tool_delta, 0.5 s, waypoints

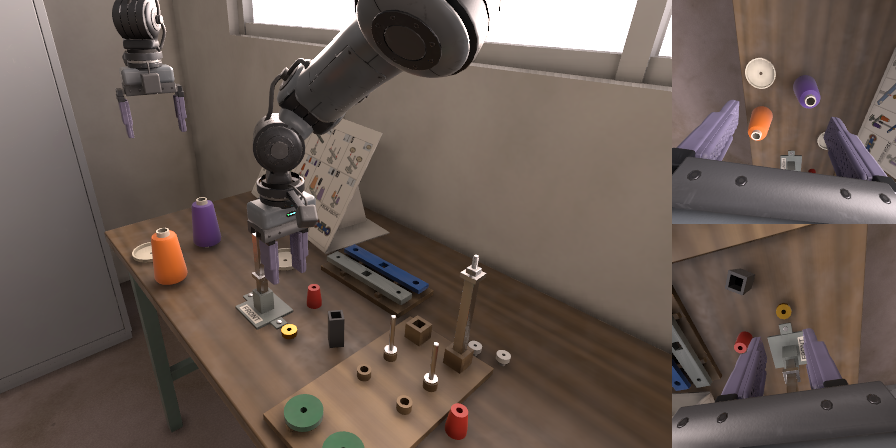R -79 387 590, 0 100 0, -77 0 -64, 42. L -378 245 910, 0 100 0, 87 0 50, 94. Base. Camera 528, 0 46 89, 100 -1 0

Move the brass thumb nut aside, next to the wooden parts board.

R500499606500500500500 L500501599500500500500 B500500500
